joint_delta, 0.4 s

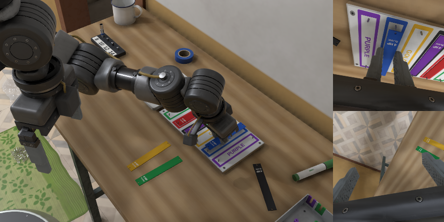R joints 138 -8 -130 103 -35 37 -158, 457 8 274, 0 0 -100, 0 100 0, 110. L joints 47 6 -20 61 5 -97 59, 710 281 41, 21 27 -94, -80 61 0, 19. Torso joints 782. Camera 734 -327 746, -18 67 -72, 97 26 0

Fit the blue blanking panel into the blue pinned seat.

L495501497499502510503481
